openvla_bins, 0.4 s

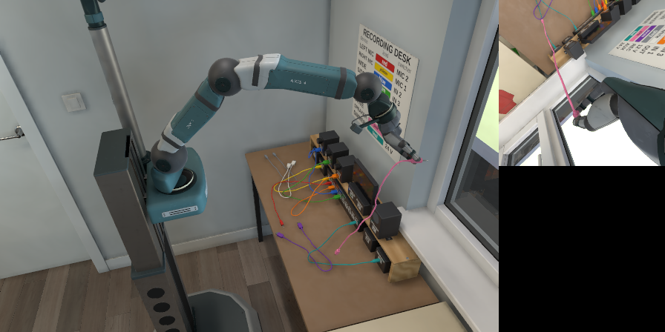R 437 -19 994, 59 77 -25, 29 8 95, 1, tips 10 35 125, 17 55 126, 6 46 62. Base. Camera 1219, -9 -79 -60

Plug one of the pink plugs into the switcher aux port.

128 128 128 128 128 128 0 128 128 128 128 128 128 128 128 128 128 128 128
